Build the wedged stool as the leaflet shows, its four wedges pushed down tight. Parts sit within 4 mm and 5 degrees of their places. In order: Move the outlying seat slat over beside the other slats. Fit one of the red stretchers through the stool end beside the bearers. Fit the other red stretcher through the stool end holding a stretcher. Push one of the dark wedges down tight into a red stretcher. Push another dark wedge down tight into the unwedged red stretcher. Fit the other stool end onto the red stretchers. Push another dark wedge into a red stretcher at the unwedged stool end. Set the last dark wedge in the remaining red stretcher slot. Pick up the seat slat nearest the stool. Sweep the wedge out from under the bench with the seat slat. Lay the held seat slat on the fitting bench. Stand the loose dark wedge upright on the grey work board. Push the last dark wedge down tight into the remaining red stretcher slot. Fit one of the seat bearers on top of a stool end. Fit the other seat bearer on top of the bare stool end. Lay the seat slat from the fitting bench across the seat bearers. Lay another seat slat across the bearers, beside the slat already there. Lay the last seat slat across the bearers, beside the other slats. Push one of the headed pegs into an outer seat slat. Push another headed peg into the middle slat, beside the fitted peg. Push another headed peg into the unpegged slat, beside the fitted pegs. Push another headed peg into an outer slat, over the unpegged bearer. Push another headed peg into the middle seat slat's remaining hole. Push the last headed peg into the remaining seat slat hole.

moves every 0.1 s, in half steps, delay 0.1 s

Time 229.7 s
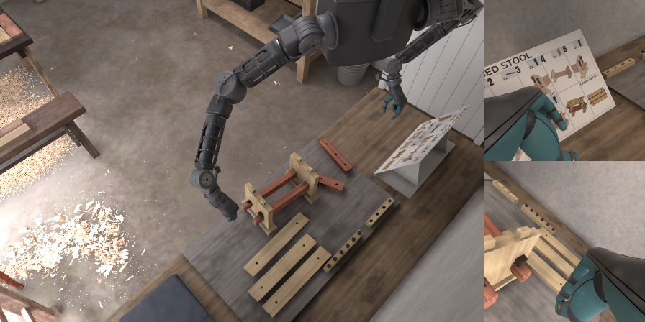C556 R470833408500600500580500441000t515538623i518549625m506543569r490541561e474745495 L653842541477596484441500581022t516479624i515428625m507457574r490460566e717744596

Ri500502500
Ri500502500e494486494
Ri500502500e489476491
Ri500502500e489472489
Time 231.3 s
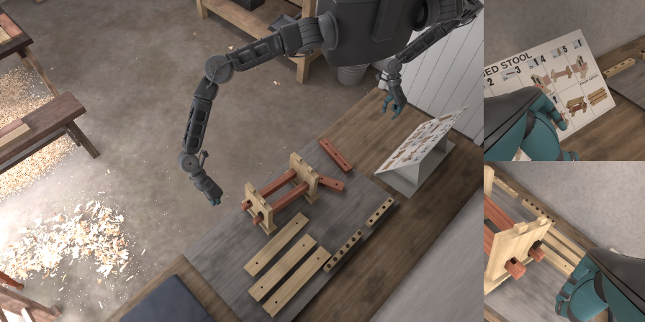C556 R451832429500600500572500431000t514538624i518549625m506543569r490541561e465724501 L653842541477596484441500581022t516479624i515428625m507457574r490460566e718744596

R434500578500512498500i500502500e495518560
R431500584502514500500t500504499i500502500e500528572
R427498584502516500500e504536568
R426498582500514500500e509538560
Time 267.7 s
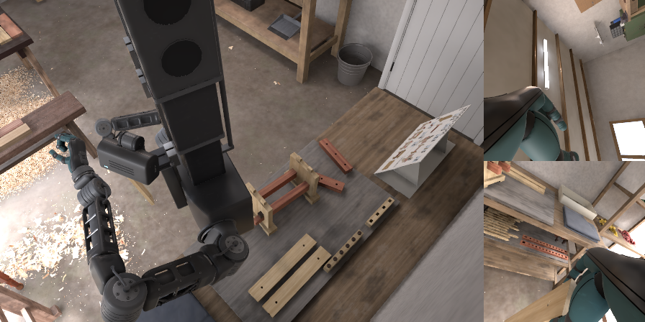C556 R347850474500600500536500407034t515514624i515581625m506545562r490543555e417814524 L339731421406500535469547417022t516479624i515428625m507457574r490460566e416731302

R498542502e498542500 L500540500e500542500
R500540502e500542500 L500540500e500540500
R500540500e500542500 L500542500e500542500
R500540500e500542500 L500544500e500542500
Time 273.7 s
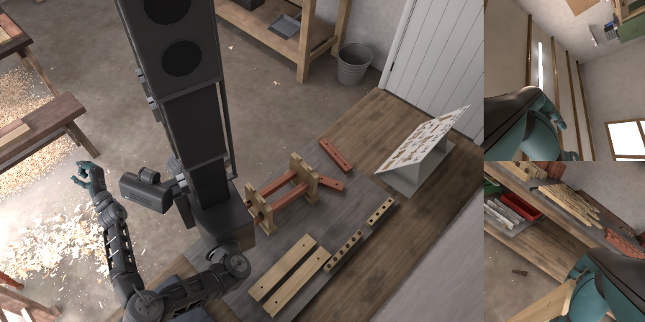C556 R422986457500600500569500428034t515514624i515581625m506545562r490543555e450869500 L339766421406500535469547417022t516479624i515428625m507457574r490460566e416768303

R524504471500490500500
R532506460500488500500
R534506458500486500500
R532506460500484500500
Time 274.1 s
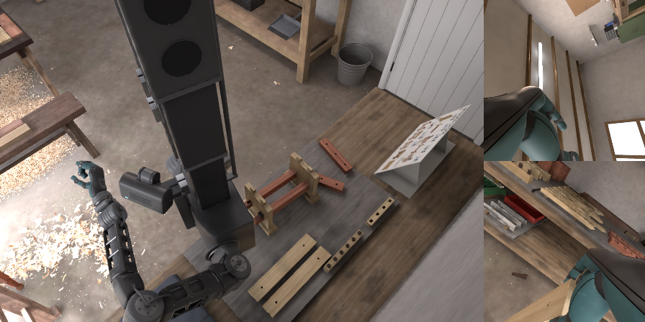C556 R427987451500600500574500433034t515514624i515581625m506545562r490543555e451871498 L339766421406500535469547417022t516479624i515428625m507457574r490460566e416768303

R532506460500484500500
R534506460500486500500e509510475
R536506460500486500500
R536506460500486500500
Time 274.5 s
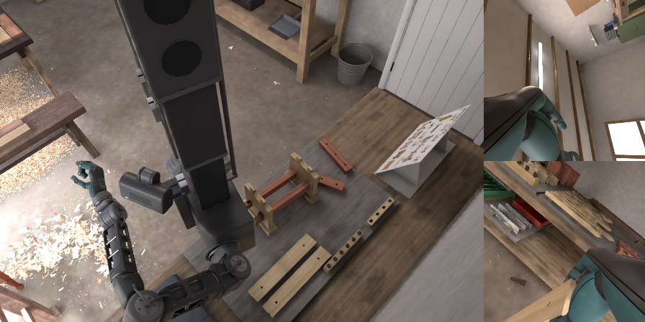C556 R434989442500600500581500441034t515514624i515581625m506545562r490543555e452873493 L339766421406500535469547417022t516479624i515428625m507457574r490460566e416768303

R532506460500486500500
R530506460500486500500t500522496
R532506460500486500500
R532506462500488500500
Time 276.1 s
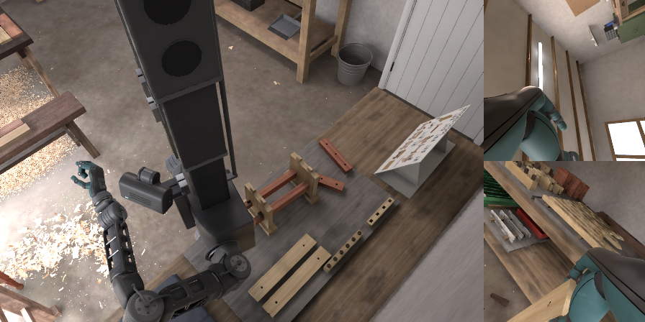C556 R451994420506600497589493456034t515514624i515581625m506545562r490543555e445881482 L339766421406500535469547417022t516479624i515428625m507457574r490460566e416768303

R525512481496500492500e473514487
R526508495498500494500e486506495
R525504511498500496500e500500502
R521502517
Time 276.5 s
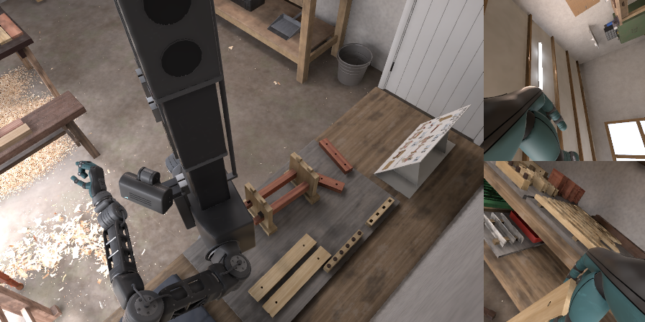C556 R457997417511599495589487456034t515514624i515581625m506545562r490543555e442882480 L339766421406500535469547417022t516479624i515428625m507457574r490460566e416768303

R519500523
R517500523
R515500523
R517500525
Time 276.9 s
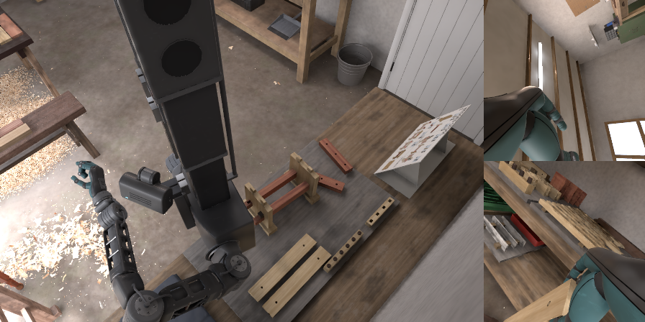C556 R461997421512599494589487456034t515514624i515581625m506545562r490543555e444881483 L339766421406500535469547417022t516479624i515428625m507457574r490460566e416768303

R522500527
R524498529502500502500
R524498529502500504500
R526498529
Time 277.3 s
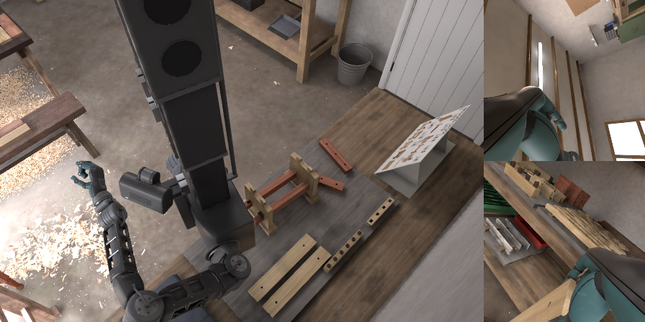C556 R466997428510599495589488456034t515514624i515581625m506545562r490543555e446878487 L339766421406500535469547417022t516479624i515428625m507457574r490460566e416768303

R524500529502500502500
R524500529502500502500
R524498529
R526498529502498502500
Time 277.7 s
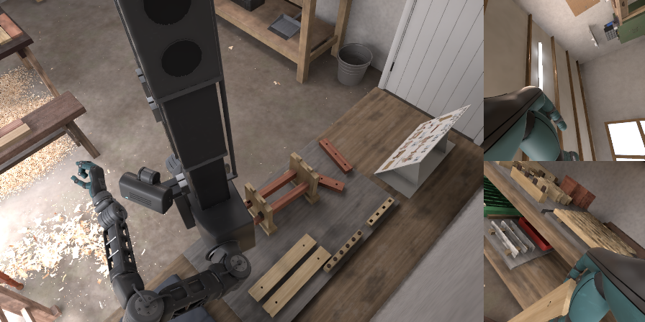C556 R470997433509600496589490456034t515514624i515581625m506545562r490543555e448876490 L339766421406500535469547417022t516479624i515428625m507457574r490460566e416768303

R524498529502498504500
R524500529
R524498529500500502500
R524498529502500502500
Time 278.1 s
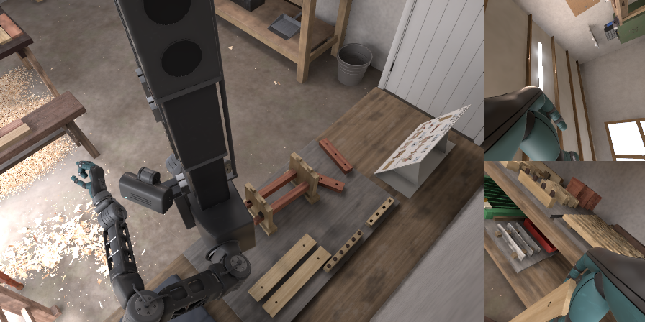C556 R476997440507600497590492456034t515514624i515581625m506545562r490543555e450874493 L339766421406500535469547417022t516479624i515428625m507457574r490460566e416768303

R526498529502500502500
R526500529502500502500e517488509
R524500529500500504500e517488509
R524498529e515488509
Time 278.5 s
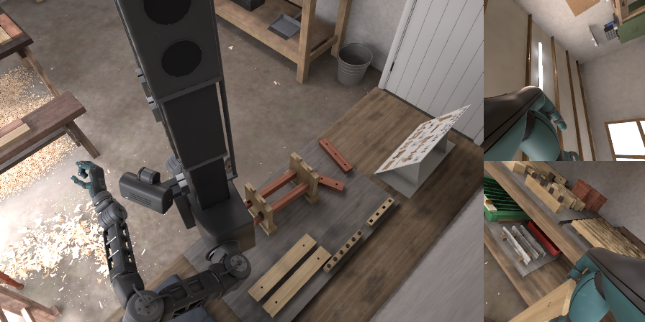C556 R480997445505600498590494456034t515514624i515581625m506545562r490543555e453871495 L339767421406500535469547417022t516479624i515428625m507457574r490460566e416768303

R524498529502500502500e511488509
R524500529502500502500
R524500529502500504500
R524498529
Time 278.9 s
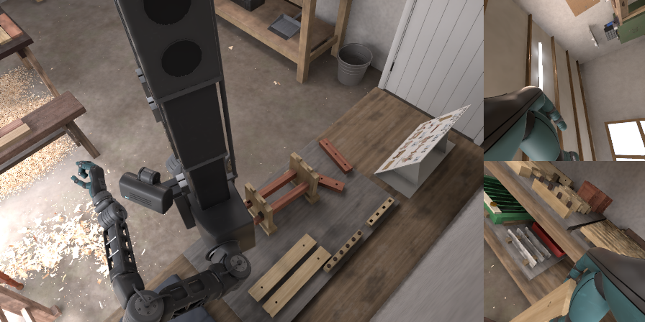C556 R485997451503600498590497456034t515514624i515581625m506545562r490543555e455869497 L339766421406500535469547417022t516479624i515428625m507457574r490460566e416768303

R524498529502500502500
R519498525
R513498515500500502500
hold
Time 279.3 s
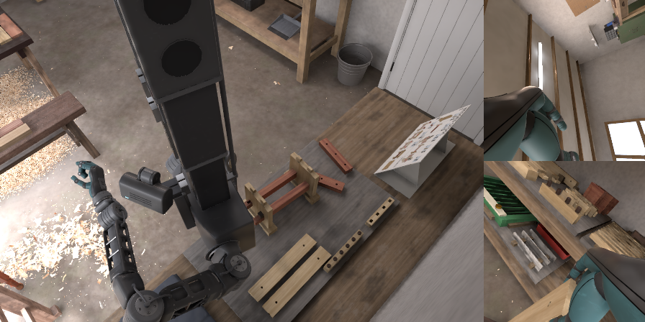C556 R489997456501600499590498456034t515514624i515581625m506545562r490543555e456867498 L339766421406500535469547417022t516479624i515428625m507457574r490460566e416768303

R502500500
hold
R500498500
R500490500e502490500 L500492500e500490500
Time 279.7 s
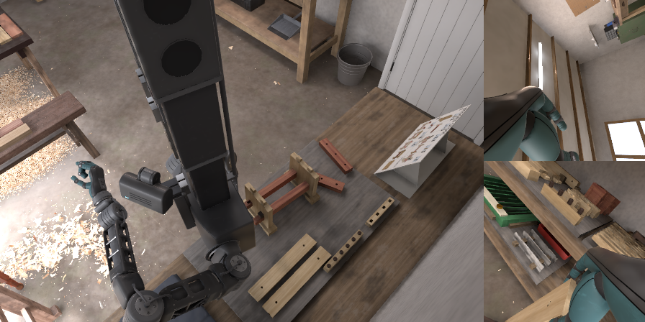C556 R490997457501600499590499456034t515514624i515581625m506545562r490543555e456867498 L339766421406500535469547417022t516479624i515428625m507457574r490460566e416768303

R500474500e502474498 L500476500e500474500
R500458500e502458500 L500458500e500460500
R500448500e502450506 L500448500e502454500
R498448500e502450508 L500448500e502454500
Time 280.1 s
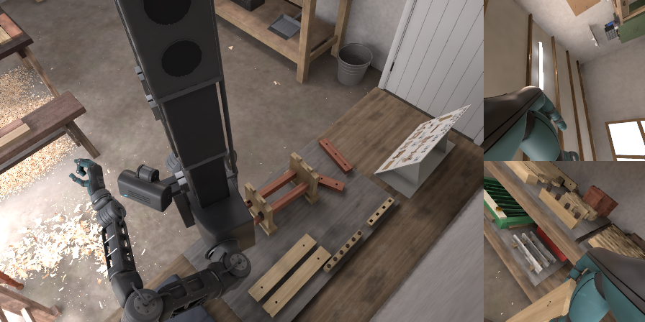C556 R490991457501600499590499456034t515514624i515581625m506545562r490543555e457860499 L339760421406500535469547417022t516479624i515428625m507457574r490460566e416761303

R500452500e500454504 L500452500e502456500
R500454500e500456502 L500456500e500456500
R500456500e500456500 L500458500e500456500
R500462502e500460496 L500464500e498460500
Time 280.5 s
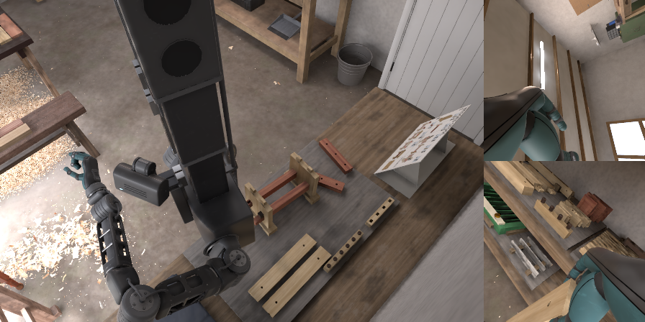C556 R490980457501600499590499456034t515514624i515581625m506545562r490543555e457850500 L339749421406500535469547417022t516479624i515428625m507457574r490460566e417751303

R500476502e497472488 L500476500e496468498
R500490500 L500490500
R500498498
hold
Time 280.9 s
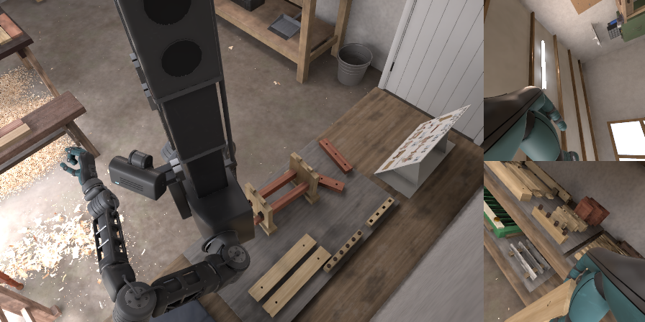C556 R490977457501600499590499456034t515514624i515581625m506545562r490543555e456847498 L339746421406500535469547417022t516479624i515428625m507457574r490460566e416747302

hold
hold
hold
R500498498 B499500500
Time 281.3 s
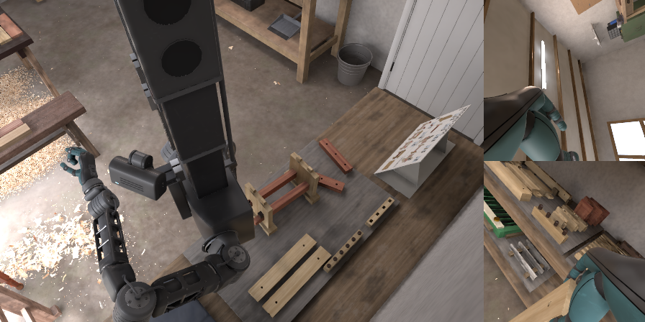C556 R490977457501600499590499456034t515514624i515581625m506545562r490543555e456847498 L339746421406500535469547417022t516479624i515428625m507457574r490460566e416747303

R500498498 B499499501
R500498496 B498499502
R496498496 B497500502
R496500492500502500500 B497499502
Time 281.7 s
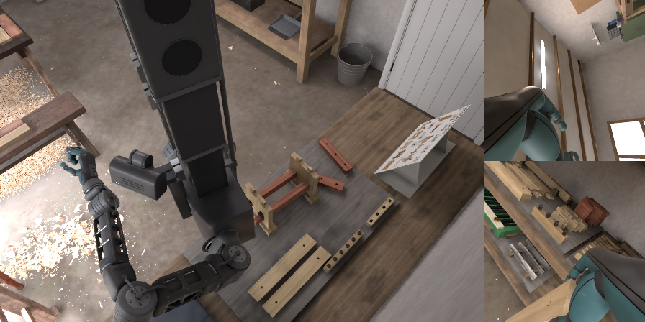C556 R489976457501600499590499456034t515514624i515581625m506545562r490543555e457847498 L339746421406500535470547417022t516479624i515428625m507457574r490460566e417747303

R500500492 B497498502
R494500496 B496499503
R494498494500502500500 B495499504
R499498486 B494498504
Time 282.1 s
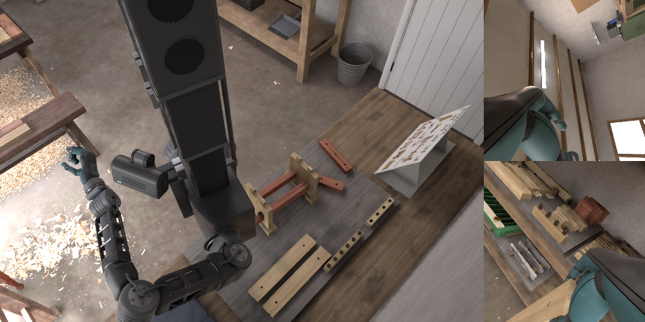C556 R489977457501600499590499456034t515514624i515581625m506545562r490543555e457847499 L340746421406500534470547417022t516479624i515428625m507457574r490460566e419747304

R495498490 B493498504
R491498490502502500500 B493498505
R493498486 B492497505
R491500484500502500500 B492497506
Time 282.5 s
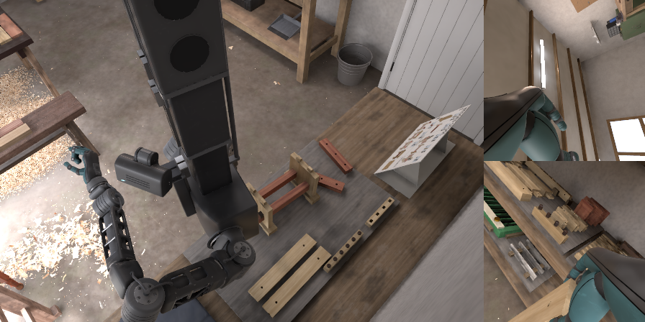C556 R490976457501600500590499456034t515514624i515581625m506545562r490543555e458847501 L342746422405500533471547417022t516479624i515428625m507457574r490460566e423747306

R489500487500504500500 B491498506
R491500484 B491498507
R491498480 B490497507
R489498483500502500500 B489497507
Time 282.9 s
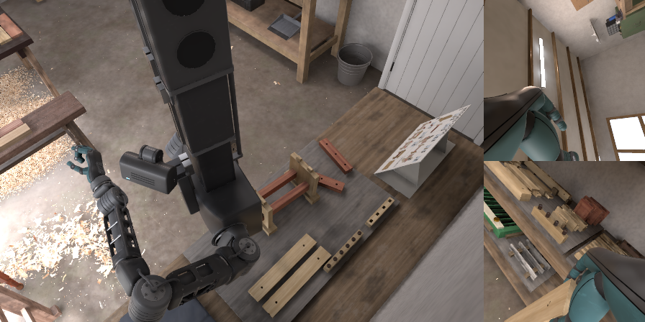C556 R490977456501600500590499456034t515514624i515581625m506545562r490543555e459848502 L345746422405500531473547416022t516479624i515428625m507457574r490460566e428747308

R487500485500504500500 B488497507
R491500480500504500500 B488497508
R489498481500504500500 B488497509
R485498479500504500500 B488497509
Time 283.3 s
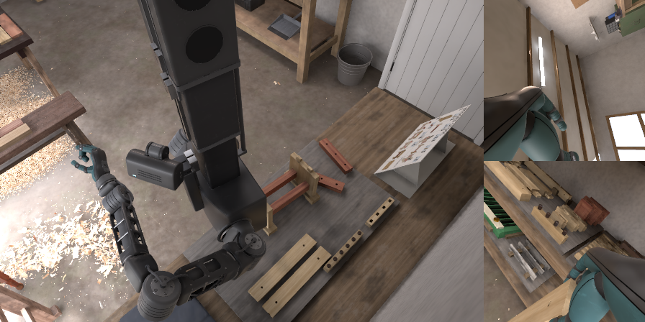C556 R490977457501600500590499456034t515514624i515581625m506545562r490543555e461849504 L348746423404500529475547416022t516479624i515428625m507457574r490460566e434747310

R485500481500504500500 B487496509
R485500479500504500500 B486496509
R485500479500504500500 B485497509
R485498477500504500500 B485497510
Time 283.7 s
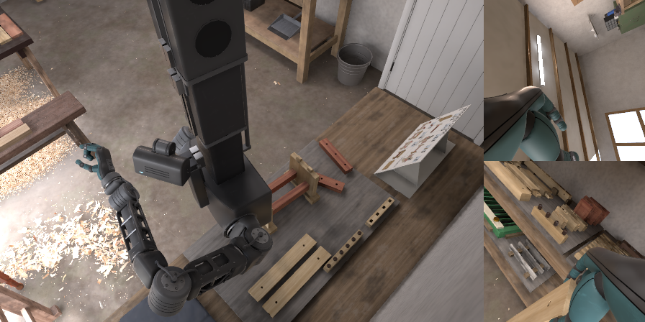C556 R490977457501600500590499456034t515514624i515581625m506545562r490543555e462850507 L353746424403500526477547415022t516479624i515428625m507457574r490460566e441747314

R485498475500504500500 B485497510
R481500477500504500500 B485497510
R481500477500504500500 B484497510
R483498475500504500500e503506490 B484497511
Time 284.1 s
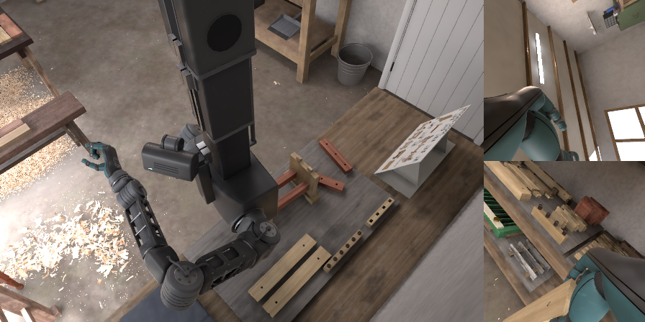C556 R490977457501600500590499456034t515514624i515581625m506545562r490543555e464852509 L357746425403500523479547414022t516479624i515428625m507457574r490460566e449747317

R483498477500504500500e503504490 B484497511
R481500477500506500500e501506490 B483497511
R477500475 B483497511
R481500475500504500500 B483497512
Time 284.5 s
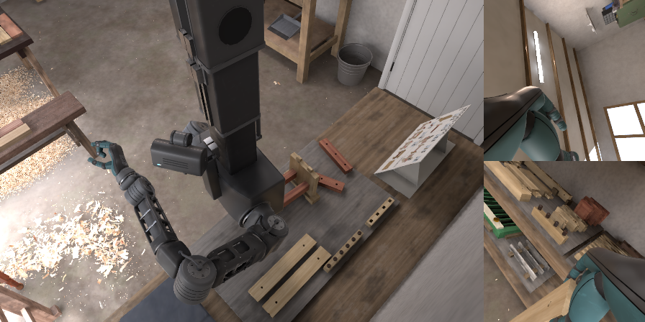C556 R490977457501600500590499455034t515514624i515581625m506545562r490543555e466853512 L363746426402500520483547414022t516479624i515428625m507457574r490460566e458747321

R481498475500504500500 B482497512
R478500473500506500500 B482497512
R479500475500506500500 B482498511
R479498477500506500500 B482498511
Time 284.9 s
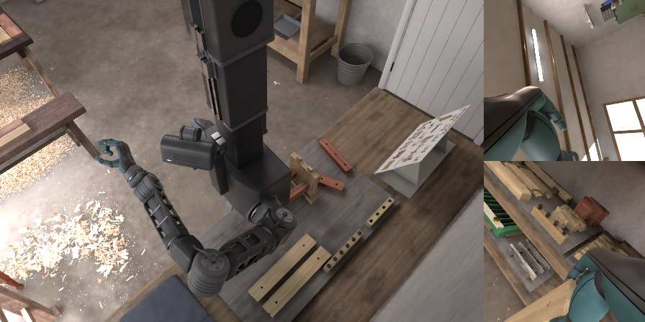C556 R490977457501600499589499455034t515514624i515581625m506545562r490543555e468855514 L368746427401500517485547413022t516479624i515428625m507457574r490460566e467747326

R479498475500504500500 B482498512
R477500477500504500500 B482498512
R475500477500504500500 B482498512
R477498475500506500500 B482498512
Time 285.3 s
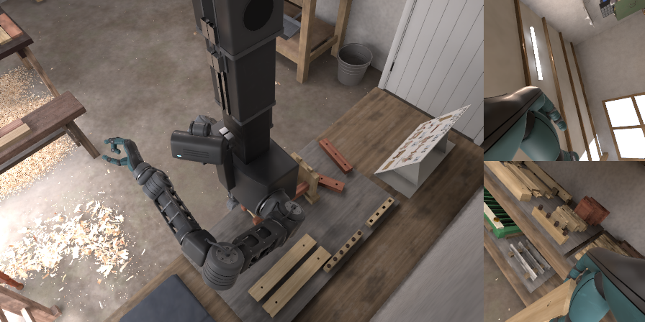C556 R491977457501600499589499455034t515514624i515581625m506545562r490543555e469856517 L373746428401500514488547413022t516479624i515428625m507457574r490460566e476747330

R477498477500506500500 B482499512
R479500477500506500500 B481499512
R477500475500504500500e499506486 B481499512
R477500479500504500500 B482499511
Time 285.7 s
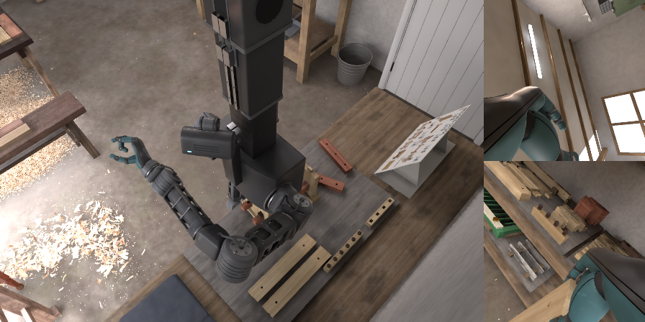C556 R491977457501600499589499455034t515514624i515581625m506545562r490543555e471858519 L379746429401500510491547412022t516479624i515428625m507457574r490460566e486747335

R477500479500504500500 B483499511
R475498477500504500500 B483499511
R475498477500506500500 B483499512
R479498479 B483500511
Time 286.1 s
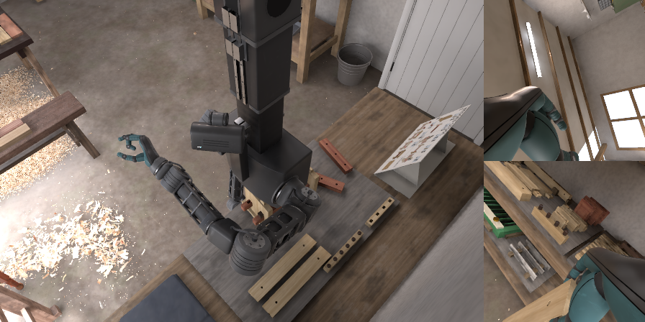C556 R491976458501600499590499455034t515514624i515581625m506545562r490543555e472859521 L385746430400500507494547412022t516479624i515428625m507457574r490460566e494747340

R479500481500504500500 B483500511
R477500479500504500500 B483500511
R475500483500506500500 B483500511
R477498483 B484500510
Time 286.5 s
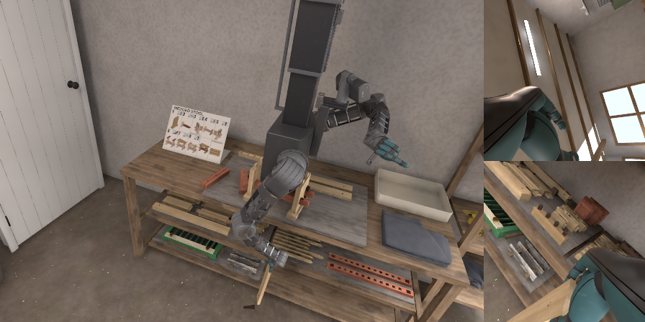C532 R571846533500600501502499600034t515514624i515581625m506545562r490543555e520730489 L638616454540500408581547535022t516479624i515428625m507457574r490460566e668617593

R526498489500504500500 B485500510
R526498489500504500500 B485500510
R524500488500504500500 B485500509
R522500488500504500500 B486501509
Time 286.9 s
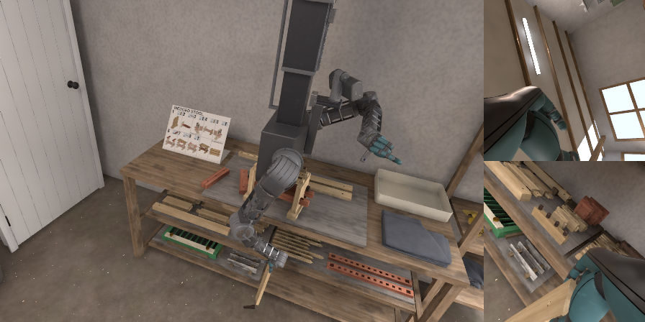C532 R571846533500600501502499600034t515514624i515581625m506545562r490543555e518731489 L635616459543500410580547538022t516479624i515428625m507457574r490460566e661617598

R522500488500504500500 B486501509
R525498491500504500500 B487501509
R520498489 B487501508
R517500490500504500500e507504505 B488501508
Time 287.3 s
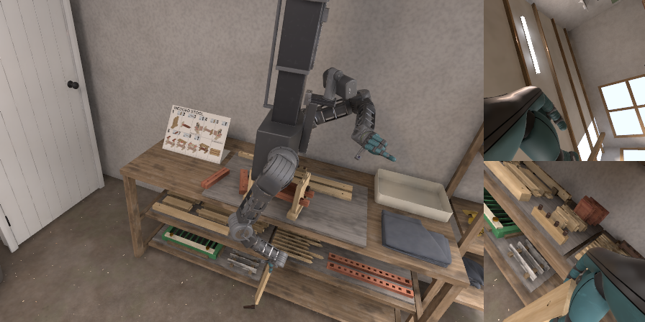C532 R571846533500600501502499600034t515514624i515581625m506545562r490543555e517732490 L632616463545500411579547540022t516479624i515428625m507457574r490460566e655617603

R520500489 B488500508
R517498490500504500500 B489500507
R516498487 B490501507
R515500491499502502500 B490502507
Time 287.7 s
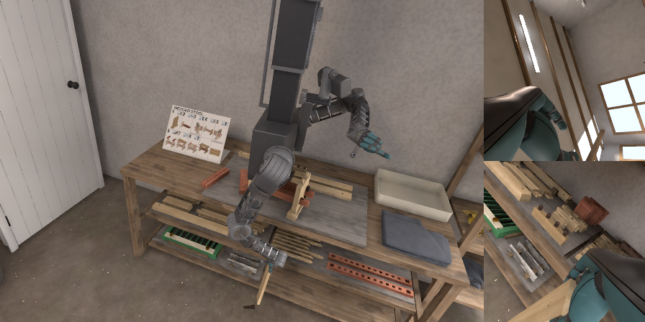C532 R570846533500600501503499600034t515514624i515581625m506545562r490543555e516733491 L629616466547500412578547541022t516479624i515428625m507457574r490460566e649617606

R518500494500502500500 B491501506
R514498493500502500500 B491500505
R510498487500502500500 B492501505
R511500489500502500500 B492501505
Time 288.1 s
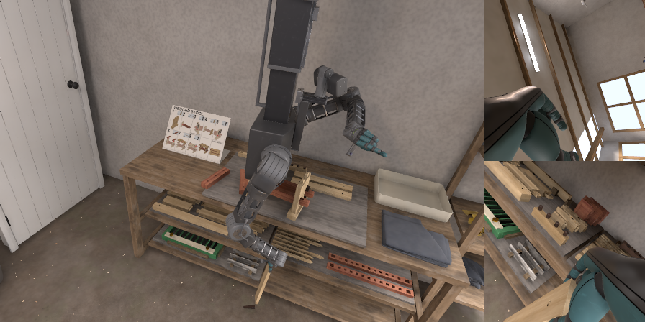C532 R570846533500600501502499600034t515514624i515581625m506545562r490543555e515733491 L627616469548500412577547543022t516479624i515428625m507457574r490460566e645617609

R513500501500502500500 B493501505
R510498497 B494501504
R508498492500502500500 B495500504
R508498492 B496500503
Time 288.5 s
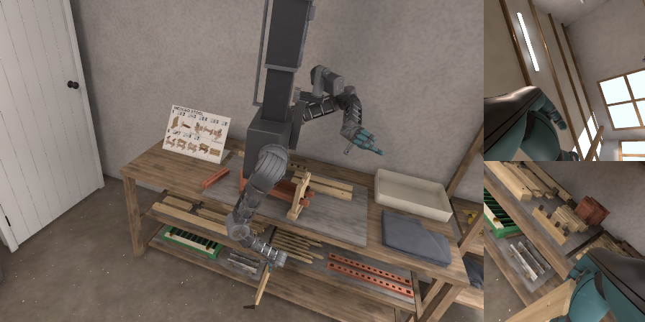C532 R570846533500600501502499600034t515514624i515581625m506545562r490543555e514734491 L626616471550500413576547544022t516479624i515428625m507457574r490460566e642617611

R508500492 B496501503
B496501502
R506500502500502500500
R502498496 B498500501
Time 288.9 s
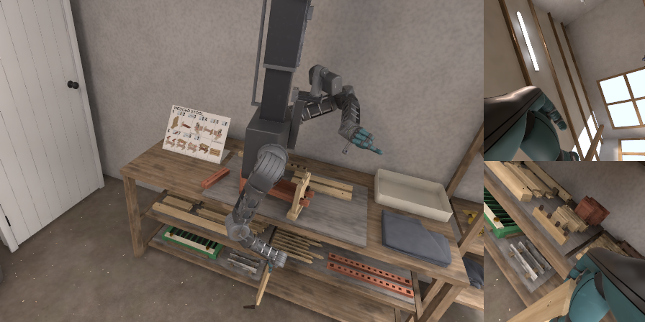C532 R570846534500600501502499600034t515514624i515581625m506545562r490543555e514734492 L625616472550500414576547544022t516479624i515428625m507457574r490460566e640617613

hold
hold
R501500503
hold
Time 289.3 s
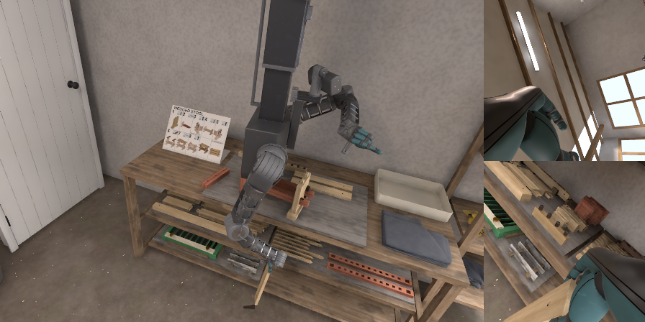C532 R570846533500600501503499600034t515514624i515581625m506545562r490543555e514734492 L625616472550500414576547544022t516479624i515428625m507457574r490460566e640617613

hold
hold
hold
R507516505500498500500e522506494
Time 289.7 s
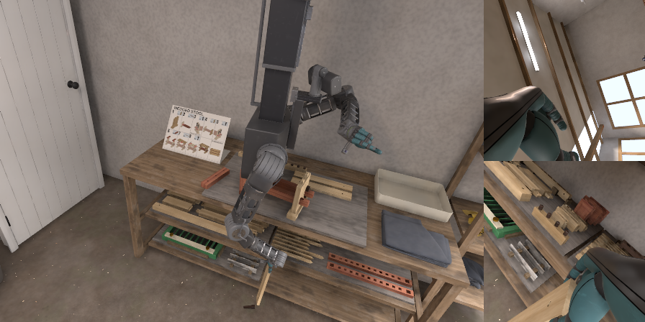C532 R570846533500600501503499600034t515514624i515581625m506545562r490543555e514734492 L625616472550500414576547544022t516479624i515428625m507457574r490460566e640617613

R512534507e545512490
R517542507497498501500e556514491
R514542508497496501500e557514498
R512542507e557512508
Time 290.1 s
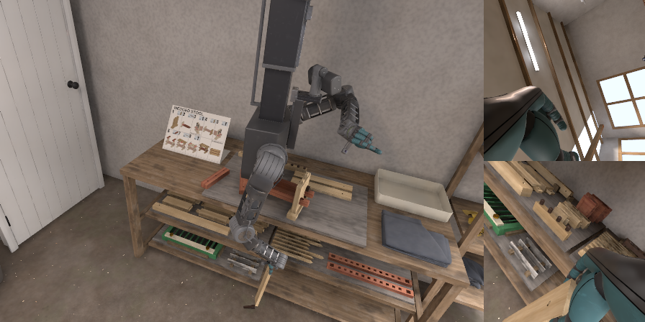C532 R573853534500600500501500600034t515514624i515581625m506545562r490543555e525737490 L625616472550500414576547544022t516479624i515428625m507457574r490460566e640617613

R510540506500496500500
R508534506
R505528504
R502526501
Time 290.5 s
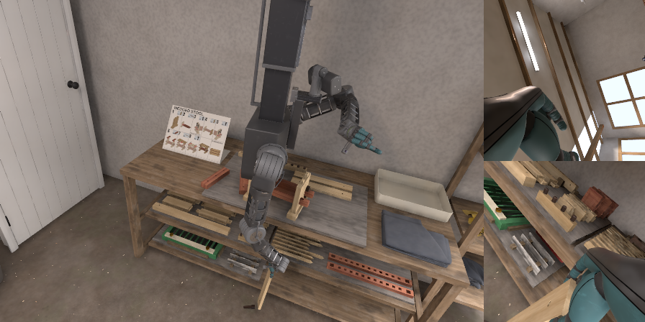C532 R575862536500600500499500600034t515514624i515581625m506545562r490543555e535738494 L625616472550500414576547544022t516479624i515428625m507457574r490460566e640617613

R498526499
R487520499
R478514502
R467506502
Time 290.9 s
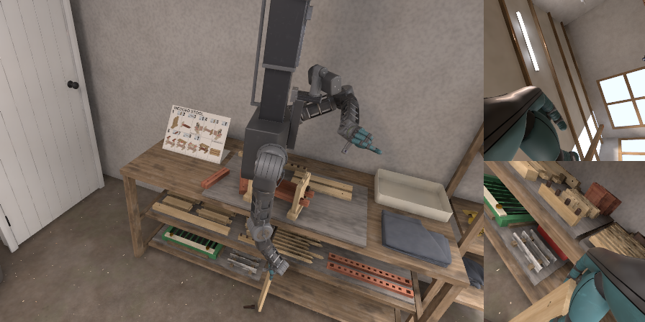C532 R574866536500600500499500600034t515514624i515581625m506545562r490543555e540738497 L625616472550500414576547544022t516479624i515428625m507457574r490460566e640617613

R464502503500496500500
R471500503500490500500
R479500504500486500500
R484498507500486500500
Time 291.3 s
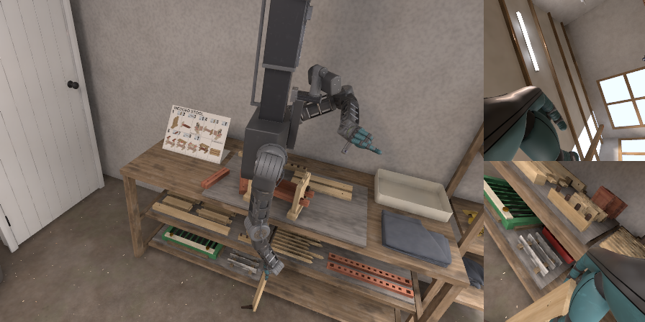C532 R567867536500600500494500600034t515514624i515581625m506545562r490543555e537738497 L625616472550500414576547544022t516479624i515428625m507457574r490460566e640617613

R482498506499486502500
R481500505499486502500
R481500505500486500500
R481498505500486500500
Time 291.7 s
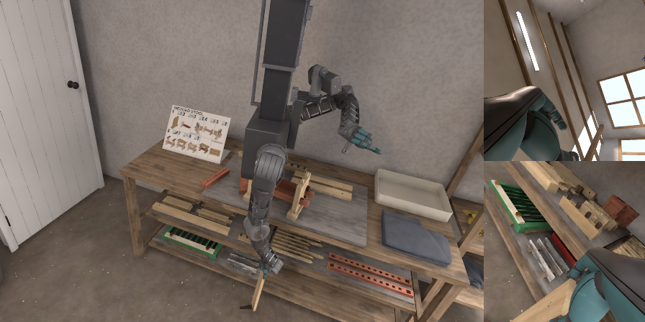C532 R563867538500600500484500599034t515514624i515581625m506545562r490543555e537738497 L625616472550500414576547544022t516479624i515428625m507457574r490460566e640617613

R475498503500488500500
R467500497
R462500493
R459500490
